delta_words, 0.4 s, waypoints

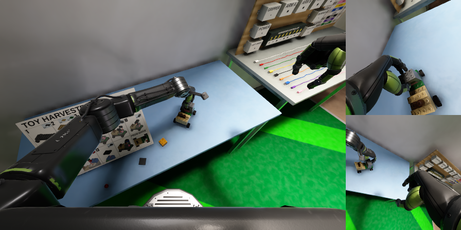R 357 244 304, 0 100 -1, -17 1 99, 27, tips 15 17 124, 15 76 125, 6 43 74, -10 41 66, -21 39 60. L 84 566 491, 1 100 -1, -41 0 -91, 34, tips 16 -20 124, 26 -69 125, 8 -69 125, -10 -43 56, -22 -42 51. Base. Head 0 54. Camera 1416, 0 81 59, 100 0 0

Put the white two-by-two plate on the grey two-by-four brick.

R right 0 open 1t500500500i500500500m500500499r500500499l501500500 L left 1 up 119 away 1 open 11t500503501i498492501m499492501r500504508l501503508 B500500500
